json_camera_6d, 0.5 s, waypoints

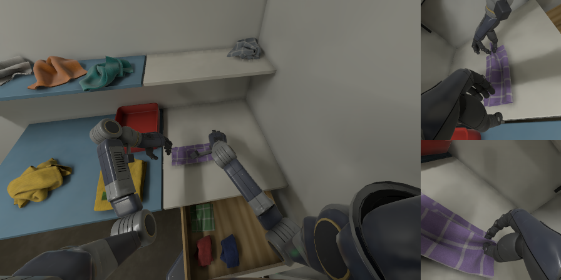R 13 36 775, -3 40 91, -12 -91 40, 29, tips 16 41 124, 21 55 124, 4 115 124, -13 114 119, -29 108 100. L -207 63 677, 3 60 80, -86 42 -28, 37, tips 15 -21 124, 21 -73 125, 4 -73 125, -12 -74 121, -27 -75 109. Base. Head -10 52. Camera 1441, 0 -61 -79
{"right": {"position": [0.013, 0.036, 0.775], "rotation": [-0.993, 0.098, -0.072, -0.118, -0.910, 0.398], "gripper": 0.029, "thumb": [0.016, 0.041, 0.124], "index": [0.021, 0.055, 0.124], "middle": [0.004, 0.115, 0.124], "ring": [-0.013, 0.114, 0.119], "little": [-0.029, 0.108, 0.100]}, "left": {"position": [-0.207, 0.063, 0.677], "rotation": [0.504, 0.683, -0.529, -0.863, 0.419, -0.281], "gripper": 0.037, "thumb": [0.015, -0.021, 0.124], "index": [0.021, -0.073, 0.125], "middle": [0.004, -0.073, 0.125], "ring": [-0.012, -0.074, 0.121], "little": [-0.027, -0.075, 0.109]}, "base": [0.000, 0.000, 0.000], "head": [-0.174, 0.906]}

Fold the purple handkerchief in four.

{"right": {"position": [0.017, 0.058, 0.792], "rotation": [-0.993, 0.094, -0.076, -0.118, -0.896, 0.429], "gripper": 0.014, "thumb": [0.017, 0.043, 0.123], "index": [0.021, 0.050, 0.123], "middle": [0.004, 0.115, 0.124], "ring": [-0.013, 0.114, 0.119], "little": [-0.029, 0.109, 0.100]}, "left": {"position": [-0.207, 0.063, 0.677], "rotation": [0.504, 0.683, -0.529, -0.863, 0.419, -0.281], "gripper": 0.037, "thumb": [0.015, -0.021, 0.124], "index": [0.021, -0.073, 0.125], "middle": [0.004, -0.073, 0.125], "ring": [-0.012, -0.074, 0.121], "little": [-0.027, -0.076, 0.109]}, "base": [0.000, 0.000, 0.000], "head": [-0.174, 0.906]}
